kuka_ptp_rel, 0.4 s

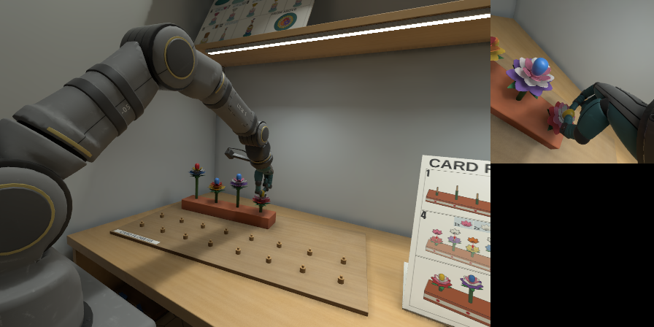R joints 5 39 7 79 -3 26 0, 644 17 101, 0 2 -100, 100 2 0, 5, tips 15 26 91, 15 49 92, 6 37 53. Torso joints 497. Base. Camera -11 -340 314, 83 54 -16, 55 -83 5

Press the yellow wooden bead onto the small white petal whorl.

PTP_REL {A1 -0.09, A2 -0.71, A3 0.01, A4 -0.61, A5 0.05, A6 1.30, A7 0.08}
GRIP(0.0)
